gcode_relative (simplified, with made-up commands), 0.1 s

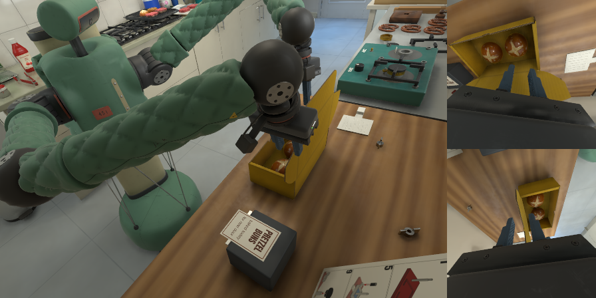R 884 204 1049, -10 33 -94, -96 -28 0, 30. L 744 420 992, 22 -7 -97, 18 98 -3, 30. Base. Camera 1136 -98 1402, -65 38 -66, 60 78 -15

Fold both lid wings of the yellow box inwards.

T2 G91 G1 X1.7 Y7.3 Z9.3 A-0.2 B-0.4 C-3.9 S29.6
